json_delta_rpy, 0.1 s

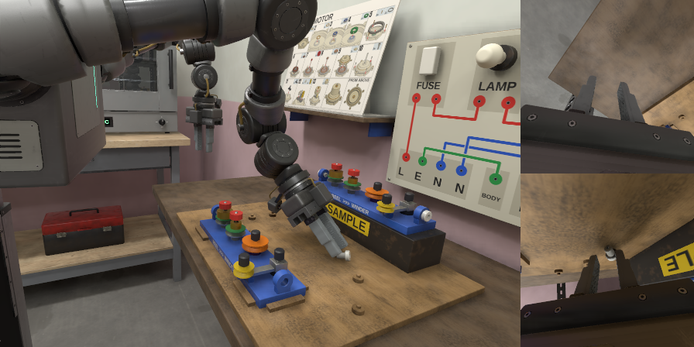R 578 -219 39, 45 -53 -72, 76 64 0, 26. L 390 284 134, 0 0 -100, 63 -77 0, 33. Camera 271 -692 316, 29 92 -26, 96 -29 5

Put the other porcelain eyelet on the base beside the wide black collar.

{"right": {"position": {"x": 1.9, "y": -2.6, "z": 6.3}, "rotation": {"roll": 5.1, "pitch": 4.1, "yaw": 0.1}, "grip": 0.28}}
